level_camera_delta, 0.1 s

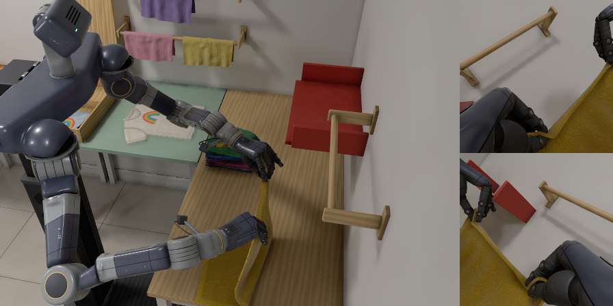R 68 896 733, 53 78 34, 66 -63 41, 0, tips 12 43 125, 22 51 126, 1 51 128, -13 47 122, -28 49 110. L 106 896 952, 48 78 -41, -60 63 50, 0, tips 14 -39 125, 22 -51 126, 3 -48 126, -12 -47 122, -28 -88 110. Base. Camera 1982, 0 64 77, 100 0 0

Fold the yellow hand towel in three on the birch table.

R522521494500503498500t507538481i497478489m504485492r500501500l500500500 L522522498500498499500t506466482i497520491m502511494r500499500l500499500 B500500500
